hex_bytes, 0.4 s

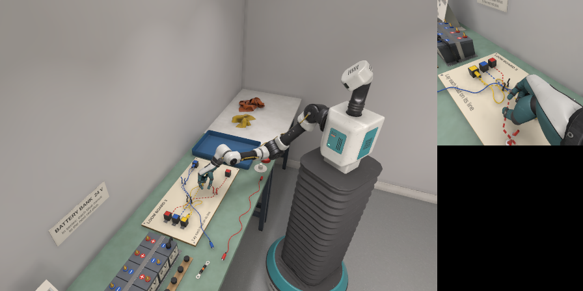R -84 1096 1125, 0 90 -43, -100 0 0, 10, tips 15 29 124, 15 65 125, 7 44 74, -10 40 66, -21 39 59. Base. Camera 1200, -1 58 81, 100 1 0

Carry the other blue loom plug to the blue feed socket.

7F87F47F3800800800E5D80080080080080080080080080080080080080080080081A807864
